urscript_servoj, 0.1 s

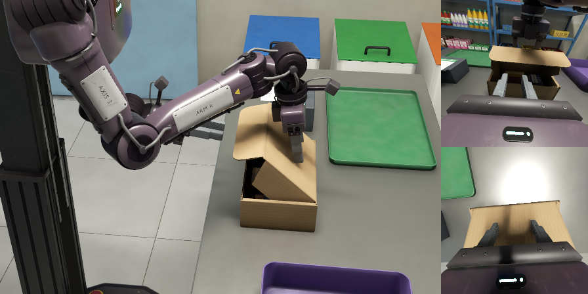R joints 18 -3 -38 89 21 -98 18, 503 2 136, 17 0 -98, -1 -100 0, 70. L joints -22 19 -70 105 72 7 6, 323 40 142, 99 0 -17, 0 -100 0, 30. Torso joints 891. Base. Camera 456 -1210 944, -8 83 -56, 99 10 0
servoj([0.3223, -0.0487, -0.6684, 1.5589, 0.3583, -1.7128, 0.3188]) # right
rq_move(92) # right
servoj([-0.3835, 0.3355, -1.2202, 1.8271, 1.2494, 0.1269, 0.0981]) # left
rq_move(185) # left
set_torso([0.891])
set_base([0.000, 0.000, 0.0000])

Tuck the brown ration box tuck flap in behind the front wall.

servoj([0.3182, -0.0455, -0.6710, 1.5658, 0.3591, -1.7155, 0.3196]) # right
servoj([-0.4067, 0.3111, -1.1980, 1.8784, 1.2177, 0.0823, 0.0230]) # left
